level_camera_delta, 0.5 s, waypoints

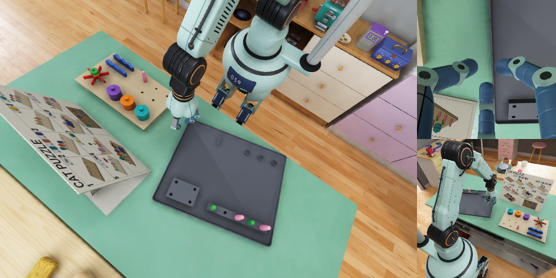R -12 563 322, -2 100 1, 59 2 -81, 23, tips 0 -20 147, 17 10 146, -17 10 146. Base. Camera 688, 13 90 42, 99 -14 0

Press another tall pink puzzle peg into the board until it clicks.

R612501336499511498501t500500500i500500500m500500500
